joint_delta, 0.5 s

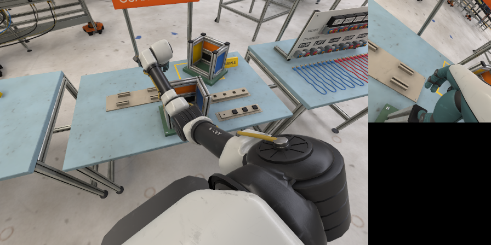R joints 47 6 63 -7 -75 18, 658 -313 258, 0 1 -100, 93 -35 0, 44, tips 14 17 124, 24 76 125, 7 76 125, -10 40 66, -21 39 60. Torso joints 455. Base. Head -35 55. Camera 45 -42 767, 47 -33 -82, -57 -82 0

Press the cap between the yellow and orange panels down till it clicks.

R496497528493477497499t501501501i500500500m500499500r500500500l500500500 B500500500 E500500
